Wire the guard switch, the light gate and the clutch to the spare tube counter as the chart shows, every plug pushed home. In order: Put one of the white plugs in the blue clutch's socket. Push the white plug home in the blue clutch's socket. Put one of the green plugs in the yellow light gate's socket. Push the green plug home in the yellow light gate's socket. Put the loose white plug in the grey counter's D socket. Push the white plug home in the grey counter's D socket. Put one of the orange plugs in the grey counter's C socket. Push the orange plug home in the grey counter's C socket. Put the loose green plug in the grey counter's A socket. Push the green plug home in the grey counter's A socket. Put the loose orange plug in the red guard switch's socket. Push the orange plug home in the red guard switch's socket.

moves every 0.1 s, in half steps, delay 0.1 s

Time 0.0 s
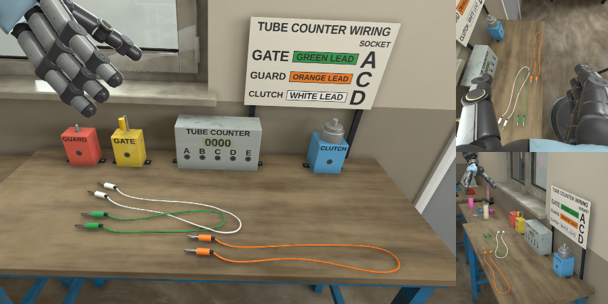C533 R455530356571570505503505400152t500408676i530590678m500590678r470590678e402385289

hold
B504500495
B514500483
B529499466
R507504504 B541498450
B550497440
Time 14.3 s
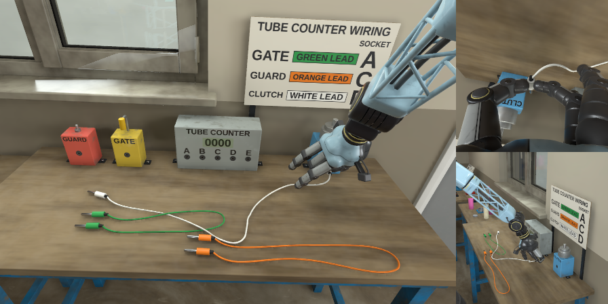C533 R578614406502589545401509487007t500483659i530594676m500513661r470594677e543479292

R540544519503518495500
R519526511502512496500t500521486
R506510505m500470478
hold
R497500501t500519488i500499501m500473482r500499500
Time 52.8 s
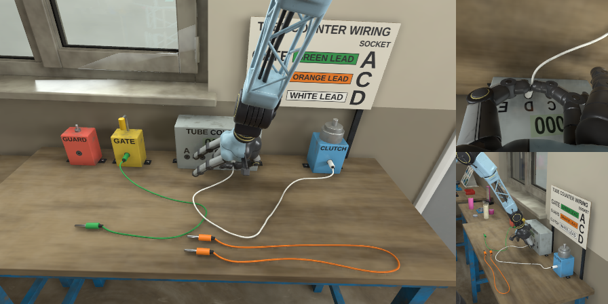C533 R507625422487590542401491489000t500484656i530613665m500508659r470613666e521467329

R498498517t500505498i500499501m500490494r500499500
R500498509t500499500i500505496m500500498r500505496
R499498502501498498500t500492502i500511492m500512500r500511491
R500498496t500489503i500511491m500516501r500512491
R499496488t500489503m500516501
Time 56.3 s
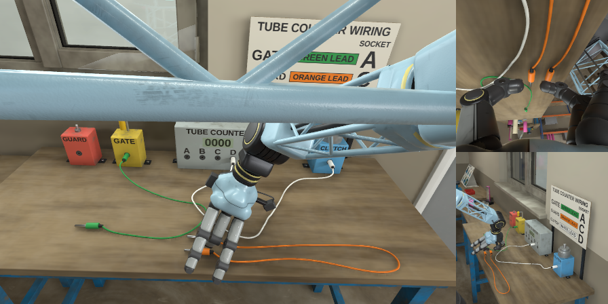C533 R491630359457590494496491401028t500473658i530624657m500524660r470625657e548498274

R499528502e498532495
R500514500e499514497
hold
hold
Rt500502500m500499501
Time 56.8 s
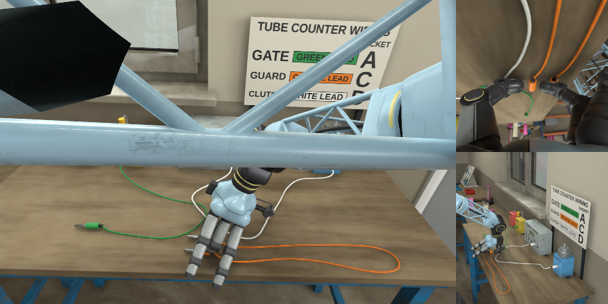C533 R491634360457590493495490401027t500473658i530624657m500523659r470625657e548504274

Rt500505500m500497501
Rm500497501
Rt500504500m500497501
Rt500503500m500497501
Rt500503500m500497501
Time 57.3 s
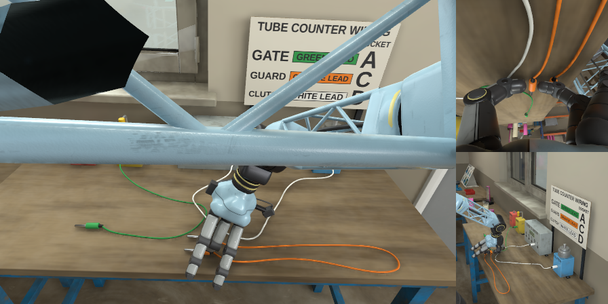C533 R491634360457590493495490401018t500478658i530624657m500519659r470625657e548504275

Rt500504500m500497501
Rt500504500m500497501
Rt500504500m500497501
Rt500504500m500497501
Rt500504500m500501501
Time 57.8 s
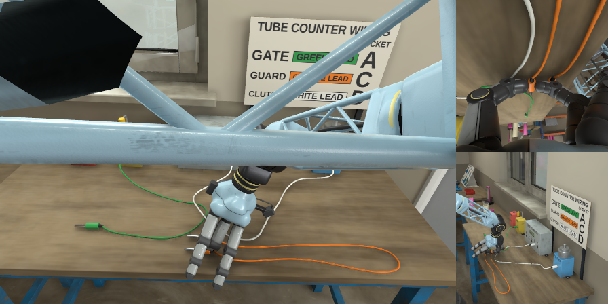C533 R491634360457590493495490401008t500482658i530624657m500514659r470625657e548504275

Rt500504497i500499501m500493497r500499501
Rt500511493i500494505m500482490r500496504
Rt500517488i500493506m500472481r500492507
R498502499t500518487i500492506m500471480r500491507
R498492499t500519487i500492506r500492507
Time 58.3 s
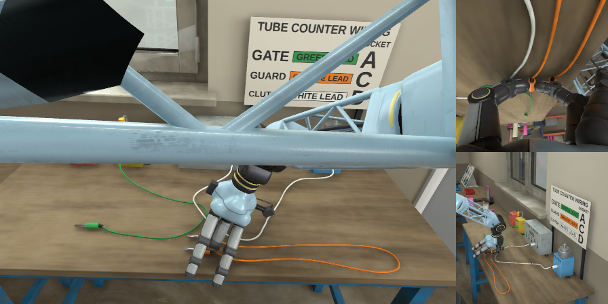C533 R491634360457590493495490401007t500484659i530619662m500514659r470619662e548504275

R498478499i500492506r500492506
R498460499t500517488i500492505m500473483r500492505
R500450500t500514491i500492505m500478487r500492505
R500450500t500511493i500492505m500483491r500492505e503470488
R500460500t500509494i500492505m500485492r500492505e503478490
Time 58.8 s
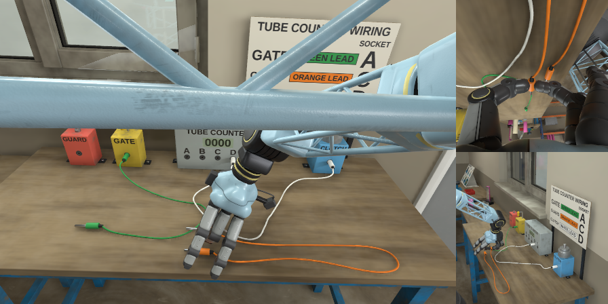C533 R491626360457590494495491401007t500484659i530606670m500514660r470606671e548499273

R500478500i500492504r500494503e501494494
Rt500510494i500493503m500484491r500498501e500498500
Ri500495502m500485492r500499500
Rt500509494i500496502r500498501
hold
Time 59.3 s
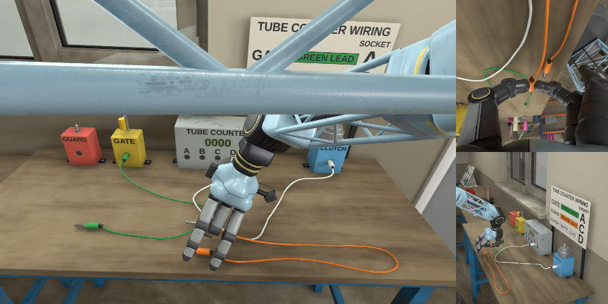C533 R491622360457590494495491401007t500484659i530596675m500514660r470599675e549496272

Rm500485491r500498501
R500500504500504500500
R503496517503516499500
R503494530504532497500
R503492544504548495500t500510494i500501500r500499500e500482496
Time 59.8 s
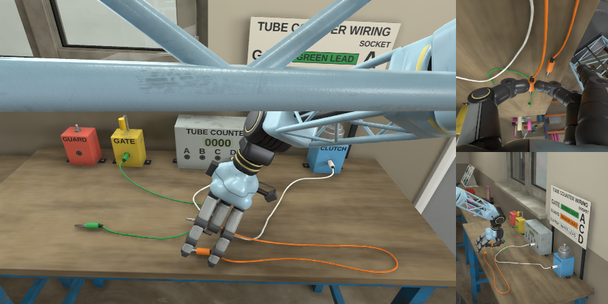C533 R491622362457590498488492401007t500484659i530594677m500514660r470597676e549495272

R502492555505556494500t500512493m500482489e498476508
R503492557505558494500t500514491m500479486r500499500e497464514
R502492555505558494500t500516489m500475483r500498500e494452530
R503490548505552494500t500517488m500473481e491448536
R503492544505548494500t500519487m500471479e486438551
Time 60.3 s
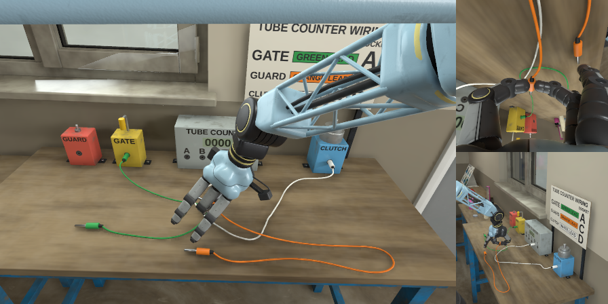C533 R492619376466592520443497418007t500484659i530595677m500514660r470595676e548488275

R500498540504544495500e478430569
R501494538504538495500e478440558
R499496535504534497500e491488527
R501494534504534497500e506532492
R504496542504540495500e513568477
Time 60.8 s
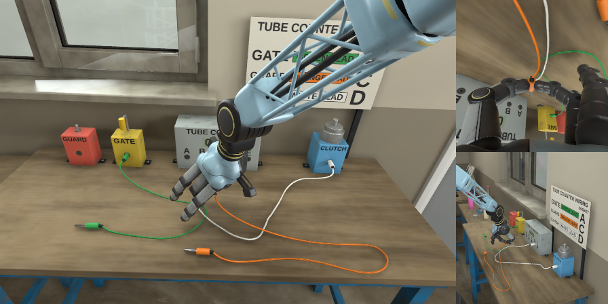C533 R493618386479592533418501443007t500484659i530595677m500514660r470594676e544476287

R502502550503546493500e511588483
R503504562503550493500e504588502
R504510573505552494500
R503516577505550494500
R502520570505542494500e483580540
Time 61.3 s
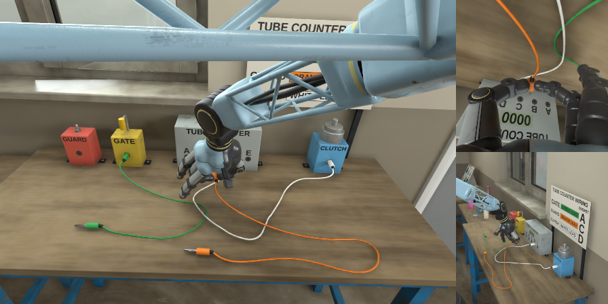C533 R494619401498591540402506481007t500484659i530595677m500514660r470594676e545494287

R502520552504528495500
R501514525502514496500
hold
Rr500500501
Rt500515490i500498500m500476484r500497502
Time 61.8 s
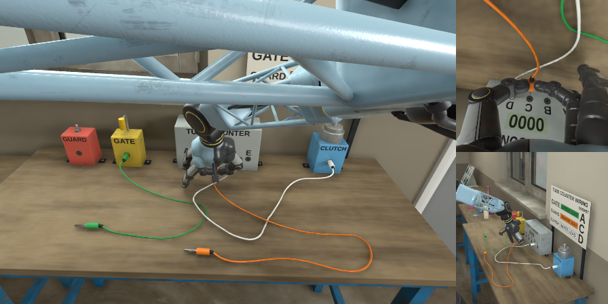C533 R495623410507591541400509498007t500484659i530595677m500514660r470594676e542506294

R499500506t500512492i500496501m500481488r500493503
R499502520t500509494m500485491r500495502
R500502531500502500500r500499500
R500502531i500501500r500503499
R500502527
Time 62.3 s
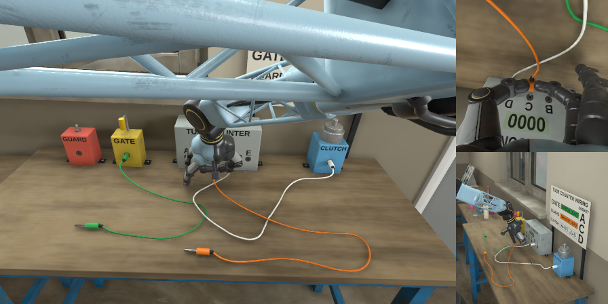C533 R495623415507591541400509498007t500484659i530591678m500514660r470590678e541506297

R501500521i500502499r500503499e495510511
R498500517e497510507
R500500513500498500500e497504507
R501498516501496498500e496494513
R500498518500494500500
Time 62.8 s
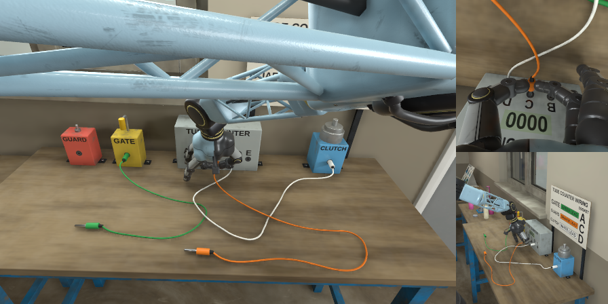C533 R495623419507591541400509498007t500483659i530593677m500514660r470593677e540507301

R499500515
R498498508502498501500t500510494i500501500m500484490r500502499
Rt500512493m500481488
R499500502t500514491m500478485
Rt500516490m500476483
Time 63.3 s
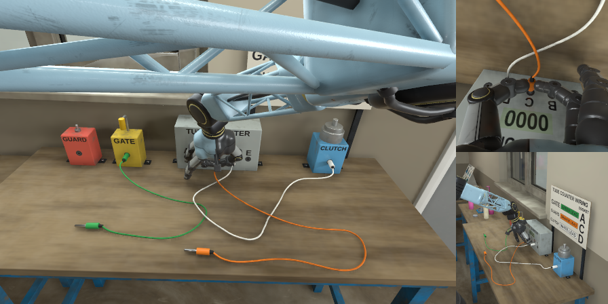C533 R495623422506590542400509496007t500483659i530595676m500514660r470594676e539506302

Rt500510494m500484491
Rt500502499m500497499
Rt500499500m500501500
hold
Rt500498500m500501500
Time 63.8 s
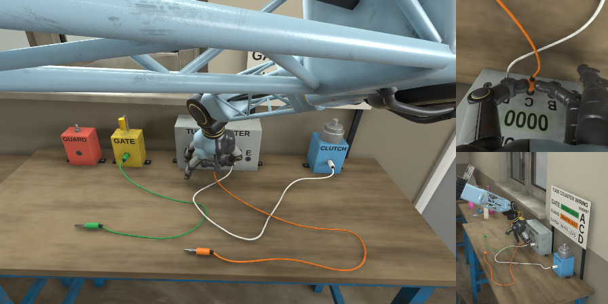C533 R495623422506590542400509495007t500483659i530595676m500514661r470595676e539507303

Rt500498500m500502500
Rt500495500m500505500
Rt500496500i500512493m500504500r500512494
Rt500498500i500519490r500517491
Rt500500499i500520488r500517490
R500500496500498500500i500516489r500516489
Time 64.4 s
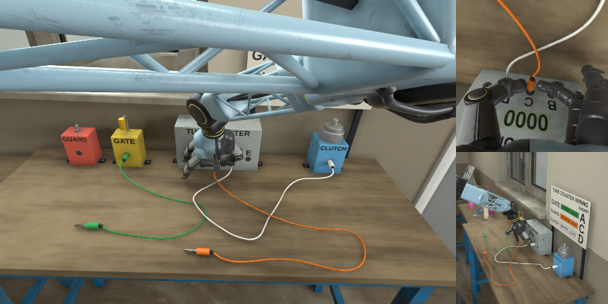C533 R495623422506590542400509495016t500479659i530605671m500518661r470605671e539507303

R499500484500492500500i500510492r500513490
R496504476502490501500i500510492r500510492
R498510477503490499500i500505496
R499512484502494501500i500503497
R501508494
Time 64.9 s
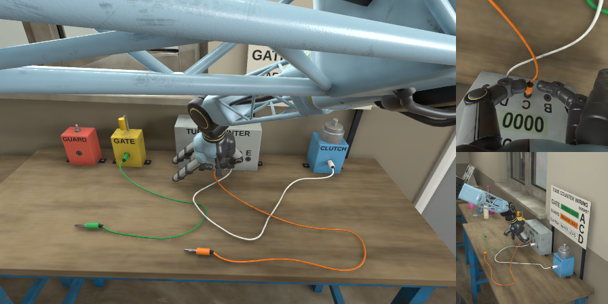C533 R494624418504590543401509490016t500479658i530623658m500519661r470624658e540506300

Ri500502498
hold
hold
Rt500503500i500502498m500496499
Rt500505500i500502498m500494499
hold
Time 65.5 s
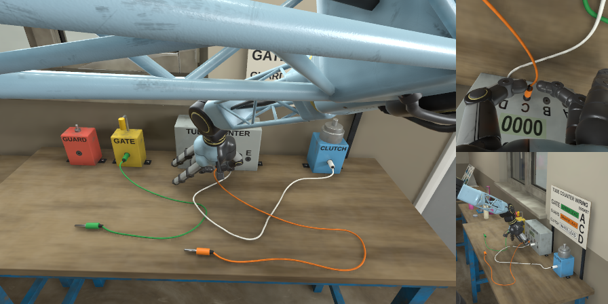C533 R494625417503590544401509489013t500480658i530622659m500517660r470625657e541506299

Rt500504500m500495500
Rt500501500m500495500
Rt500498500m500495500
Rm500494500
Rm500494499
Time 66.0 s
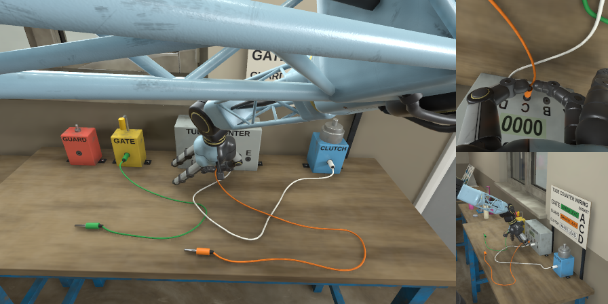C533 R494625417503590544401509489005t500482658i530622660m500511661r470625657e541506299

Rm500494499
Rm500494499
R500500504t500505498i500502498m500494496
R501500512i500501499m500494496r500498502
R500500518t500505498i500500499r500497503e495506511
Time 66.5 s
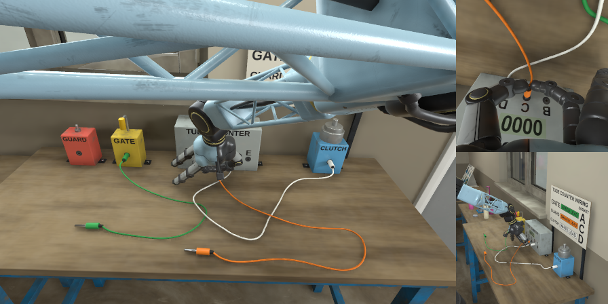C533 R494625417503590544401509489002t500482658i530621660m500507661r470624657e541506299

R500500522i500500499m500494497r500497503
R500500522t500504499i500501499m500493496r500497502
R500498527t500504499i500502498m500492496r500497502
R499500529t500505498i500503498m500491495
R499500529m500490495r500502498
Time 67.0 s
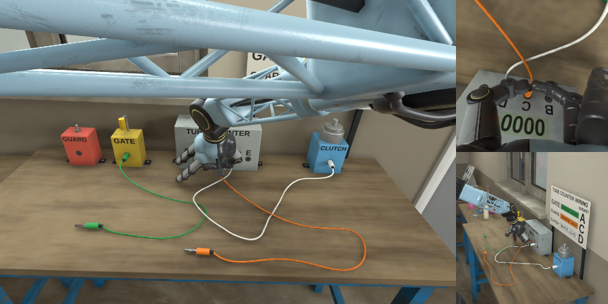C533 R494625421503590544401509489000t500484657i530616665m500508660r470616665e539507301

R499500524500498500500t500505498i500503498m500490494r500504497
R499498524
Rt500506498m500488494r500503497
R498498523i500499500m500487494r500501499
hold
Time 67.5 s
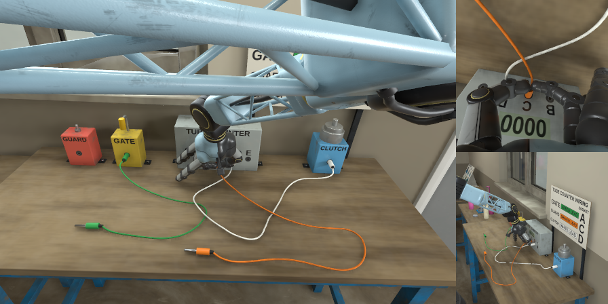C533 R495625422503590543401509489000t500485656i530618663m500508659r470617664e539507303

R497498521r500499501
R497498512t500500501i500503498m500497497r500502499
R496498505t500493502i500507495m500510500r500506495
R497498496t500489502i500507494m500516501r500507494e502500496
R500496491t500488502m500516501r500505496e504498491
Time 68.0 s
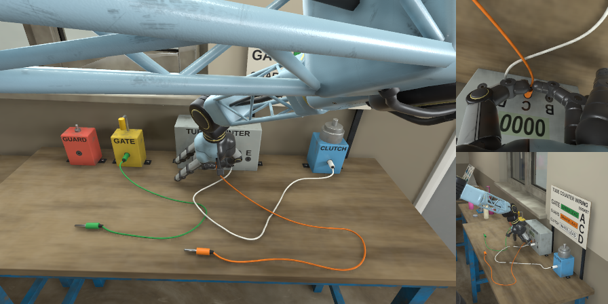C533 R494625422503590544401509489007t500482656i530622660m500513659r470620661e539507302

R502494487t500490502m500509501r500503497e504494491
R502482481t500492501m500503500e508486484
R502460474t500495501e514474471
R496442462500496500500t500500501r500501499
R479438447499488502500t500503500
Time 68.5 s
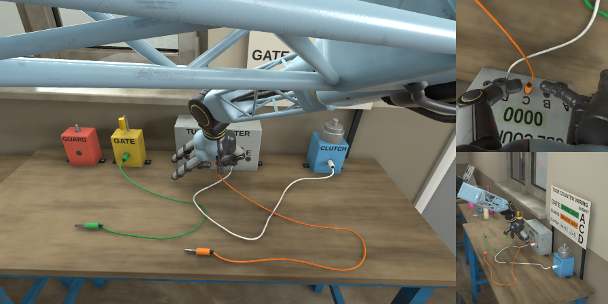C533 R494619417503590544401509488031t500470658i530625657m500525660r470624657e541504298

R458450435496476503500e515440465
R437470427495464502500e511446472
R425486426494454504500
R414496429493446505500e499442502
R410500438493442505500e490450522
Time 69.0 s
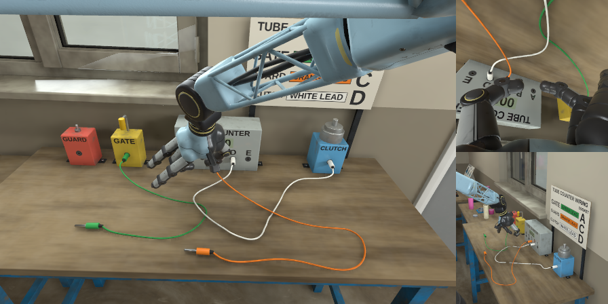C533 R481610400490591540408507461028t500473658i530625657m500525660r470625657e544490290

R406502446493442505500e483452539
R405502452493442505500e477458551
R406502456492440507500e479466552
R406508455492440507500e476492553
R407506457493440505500e482510547
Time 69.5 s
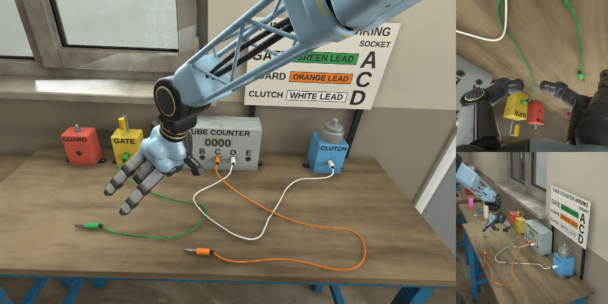C533 R457611386469592524439501421028t500473658i530625657m500525660r470625657e541479299

R405510454493440505500e482528547
R403512453493440505500e480536550
R401522452493444505500e475550557
R405532452493448505500
R418536454493456505500
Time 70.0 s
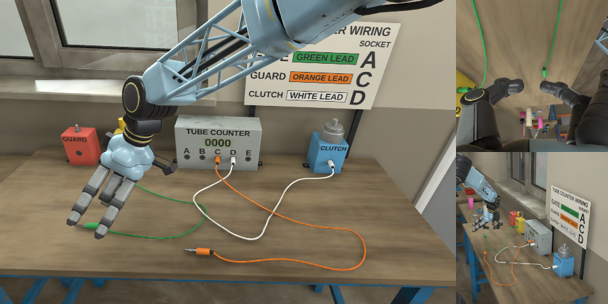C533 R432615374459591501486494401028t500473658i530625657m500525660r470625657e535485312

R436532462496466505500
R458524473496478503500e481530531
R478512485497488501500e491520518
R494504495
R500498500500500500500
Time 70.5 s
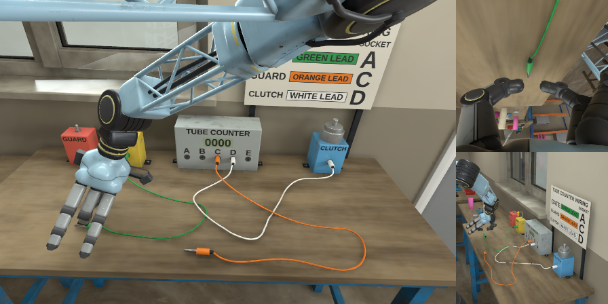C533 R420621366459590488509491401028t500473658i530625657m500525660r470625657e529494322

hold
hold
R500524500500504500500
R500546500500510500500
R498556499500510500500e496536505
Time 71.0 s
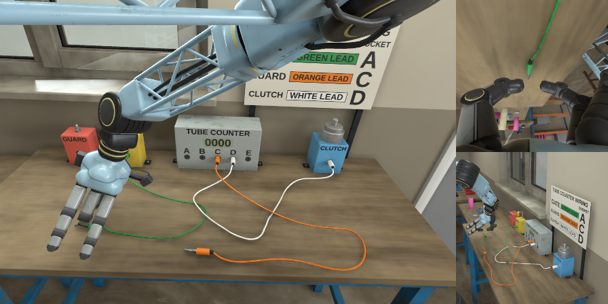C533 R420624366458590489507491401028t500473658i530625657m500525660r470625657e529495322

R498548499500508500500e497536501
R500540500e497530501
R500530500e496518505
R500518500e496510505
Re500504500
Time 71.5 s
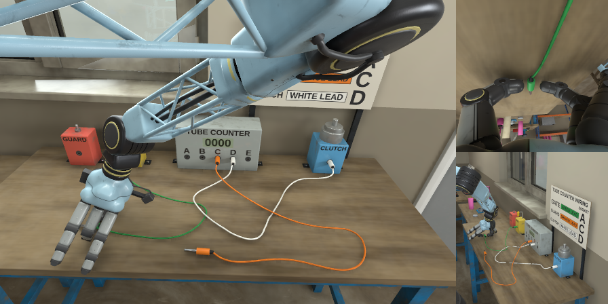C533 R420634367458590491502491400028t500474657i530625657m500525660r470625657e528503323

hold
hold
Rt500502501m500497500
Rt500503501m500495500
Rm500495500
Rt500504500m500495500
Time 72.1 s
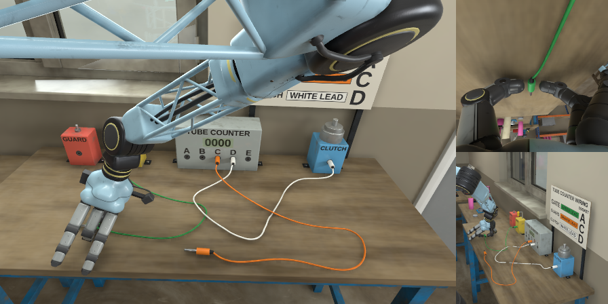C533 R420635367458590491502491400024t500475658i530625657m500522660r470625657e528504323

Rm500495500
Rt500503500m500495500
Rt500503500m500495500
Rt500503501m500495500
Rt500504501m500495500
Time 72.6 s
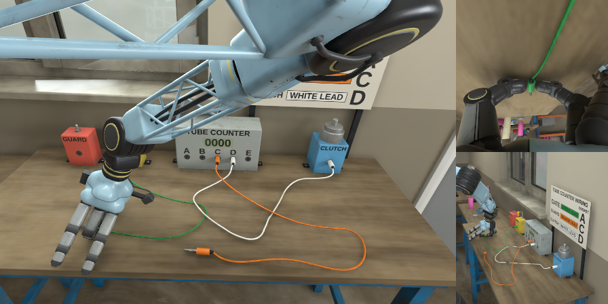C533 R420635367458590491502491400012t500479657i530625657m500515660r470625657e528504323

Rt500499501m500499500
Rt500505497i500497503m500489494r500497503
Rt500512492i500494505m500479485r500493506
Rt500517489i500493506m500473480r500493506
Ri500492506r500492506
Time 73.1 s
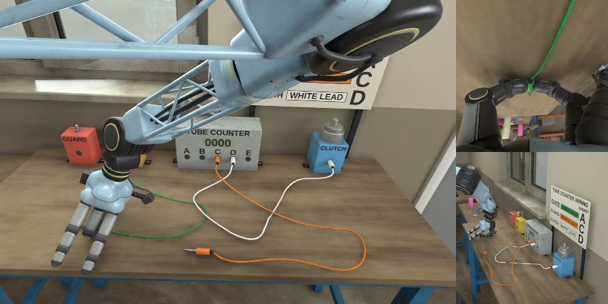C533 R420635367458590491502491400007t500481657i530622659m500512660r470622659e528504323

R500494500t500519489i500492506m500471480r500492506
R500484500i500492506r500492506
R500470500i500492505r500492505
R500456500t500517489i500492505m500473480r500492505
R500450500t500514492i500492505m500477485r500492505e510468489
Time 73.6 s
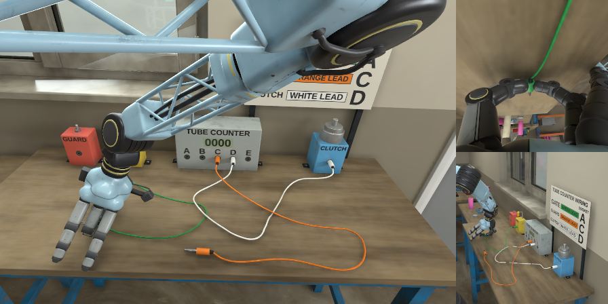C533 R420632367458590491502491400007t500482658i530611667m500512661r470610669e528501323

R500452500t500511494i500492505m500482489r500492505
R500466500t500509495i500492505m500485491r500492504
Ri500491504r500496502
R500496500r500498501
Ri500495502r500498501
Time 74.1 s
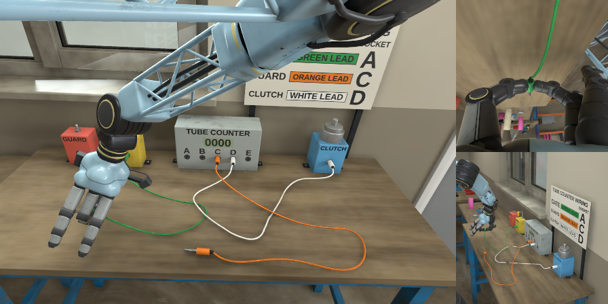C533 R420622367458590491502491400007t500481658i530599675m500512661r470598675e530494322

hold
hold
R514496511500514500500
R532492522500530500500
R549486532500544500500t500510494m500484490e523476462
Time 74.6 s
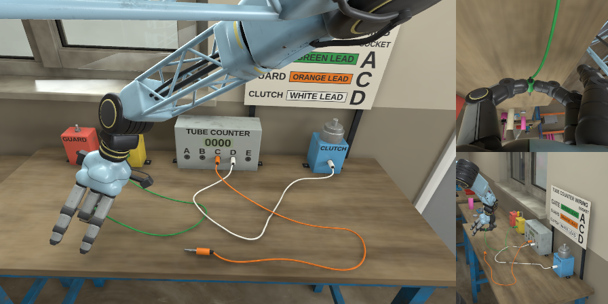C533 R422622368458590493496491401007t500481658i530594676m500512661r470596676e530494321

R556484540500554500500t500512493i500501500m500481488e526476455
R560484545501560498500t500514492m500479486e523474458
R560482545501560498500t500515490m500476483e524478456
R560482542500560500500t500517489m500473481e521488457
R559484544500560500500t500519488m500471478e520496459
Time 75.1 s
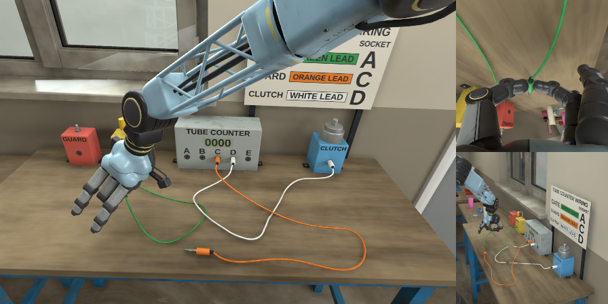C533 R436618379460591514449491414007t500481658i530595676m500512661r470596676e536488311

R560484545501560498500e523510453
R560482547501558498500
R560486547501560498500
R561490549501560498500e515552460
R561500554501558498500e512564466
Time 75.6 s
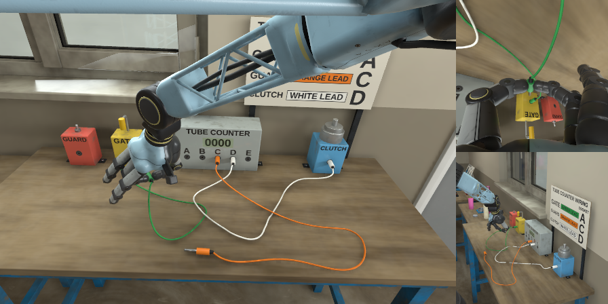C533 R452614391473591532413491452007t500482658i530595676m500512661r470596676e541491300

R561514558501554498500e504566482
R557528561501546498500e496562500
R547538558501538498500e491560509
R536540549501528498500e489554513
R528536538501520498500e489542514
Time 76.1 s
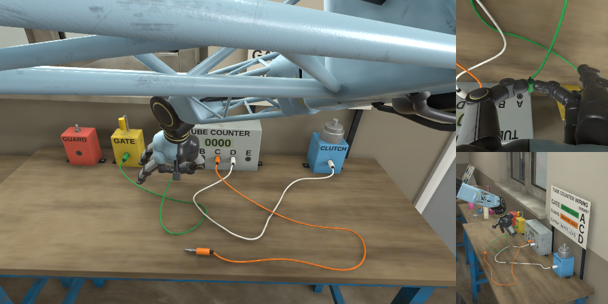C533 R466619406488591540401491491007t500482658i530595676m500512661r470596676e541505297

R514522522501510498500e491530509
R505508509e496514503
Re500502500
Rt500516490i500498501m500475483r500499500
R499502502t500513492i500495502m500480487r500496501
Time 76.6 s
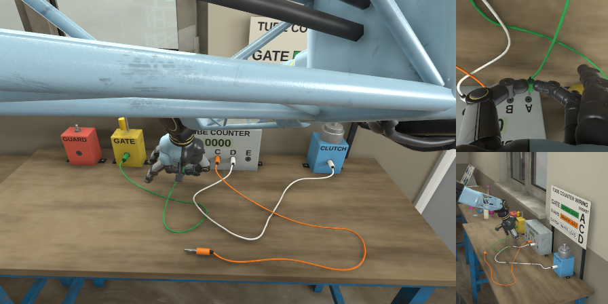C533 R469623410491591541400491497007t500482658i530595676m500512661r470596676e540511299

R499502515t500509494m500485491
R501502530t500509495i500498500r500497501
R501502534500502500500i500501499r500499500
R499502529i500503499r500501500
R501500521
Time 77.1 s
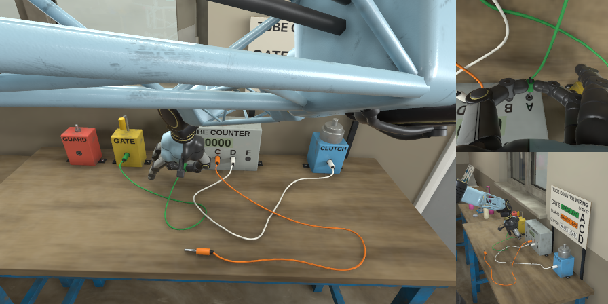C533 R469623416491591541400491498007t500481658i530591677m500512661r470592677e538511303

R501498516e496502509
R501500516500498500500i500501499m500486491r500501499e496502509
R499500515500496500500e495500511
R499500515500494500500e494498513
R499500515
